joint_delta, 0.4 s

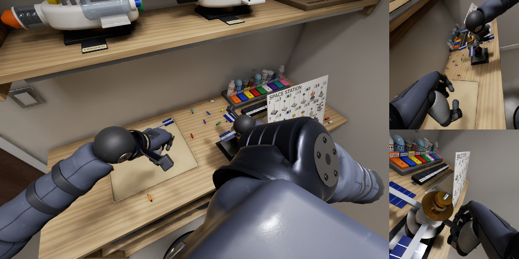R joints -49 35 32 126 7 -100 110, 168 -557 153, 2 -7 -100, -40 -92 5, 2, tips 18 34 106, 19 57 108, 6 45 63, -10 43 56, -22 42 51. L joints 65 0 -80 107 52 -72 27, 339 -202 303, 0 -1 -100, -25 97 -1, 10, tips 18 -29 106, 18 -65 108, 7 -43 74, -10 -40 66, -21 -40 59. Torso joints 876. Base. Head -51 51. Camera 98 -59 761, 40 -48 -78, -78 -63 0

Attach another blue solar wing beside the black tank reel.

R508505498495502496498498t500503499i501495497m500500500r500500500l500500500 L500500500500500500500499t500500500m500500499r500500500l500500499 B500500500
